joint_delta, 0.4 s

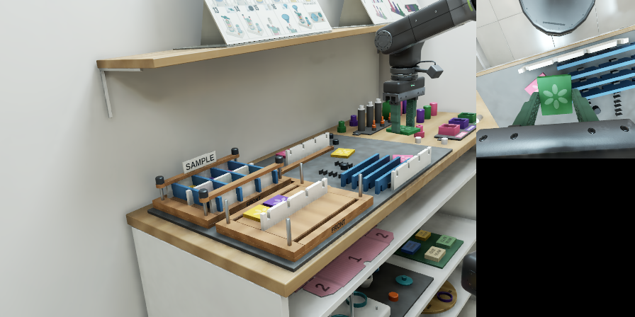R joints -16 13 97 0 70 5, 431 39 125, 0 0 -100, -19 98 0, 51. Torso joints 327. Base. Camera -386 845 414, 88 -36 -30, -40 -91 -9

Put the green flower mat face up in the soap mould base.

R336477508502517622497 B500500500
